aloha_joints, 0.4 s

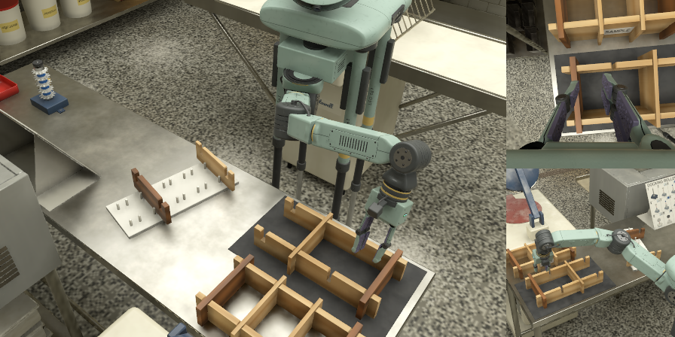R joints -15 114 -87 61 -93 102 86, 727 433 1018, 37 -7 -93, -21 -98 -1, 39. Torso joints 584. Base. Camera 1515 583 1921, -65 -39 -66, -52 85 1
[-0.257, 1.987, -1.523, 1.063, -1.619, 1.789, 1.499, 0.32, 0.584, 0.000, 0.000, 0.000]

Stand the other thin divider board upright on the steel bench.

[0.038, 1.983, -1.343, 1.277, -1.388, 1.920, 1.783, 0.32, 0.582, 0.000, 0.000, 0.000]
